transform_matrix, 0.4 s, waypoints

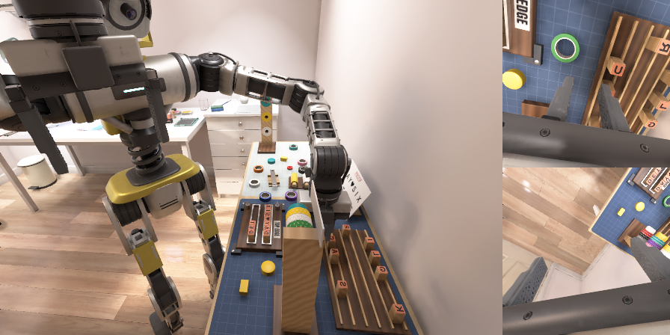R 387 -115 410, 0 0 -100, 0 100 0, 110. L 482 225 84, 0 0 -100, 71 70 0, 33. Base. Camera 708 -143 526, -69 52 -51, 63 78 -5
right matrix: -1.000 0.000 0.000 0.387 0.000 1.000 0.000 -0.115 0.000 0.000 -1.000 0.410; gripper: 0.110
left matrix: -0.704 0.711 -0.002 0.482 0.711 0.704 0.003 0.225 0.003 0.001 -1.000 0.084; gripper: 0.033
base: 0.000 0.000 0.000

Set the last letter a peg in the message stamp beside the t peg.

right matrix: -1.000 0.001 -0.001 0.387 0.001 1.000 0.001 -0.115 0.001 0.001 -1.000 0.410
left matrix: -0.703 0.711 0.003 0.521 0.711 0.703 -0.001 0.243 -0.003 0.002 -1.000 0.084
base: -0.001 0.000 0.000
